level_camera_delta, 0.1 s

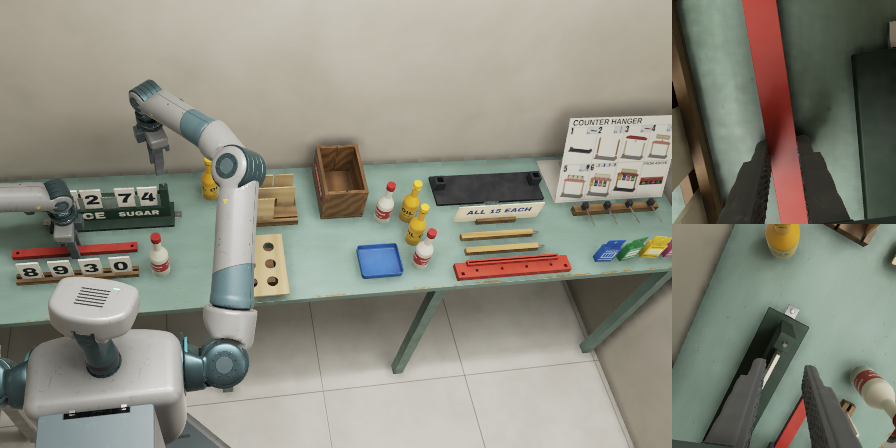R -319 1452 1188, 0 100 0, 47 0 -88, 36. L -549 1685 1035, 0 100 0, -16 0 99, 25. Base. Camera 1699, 10 81 58, 99 -13 0

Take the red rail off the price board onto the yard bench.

R501500500501500500500 L501500499500500500522
